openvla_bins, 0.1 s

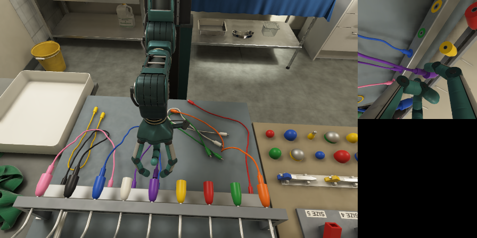R -65 141 559, -4 96 29, -1 29 -96, 35, tips 0 30 106, 21 12 152, -21 12 152. Base. Camera 1526, 3 -61 -79

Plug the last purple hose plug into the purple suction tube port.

128 126 131 128 129 129 60 128 128 128 128 128 128 128 128 128 128 128 128
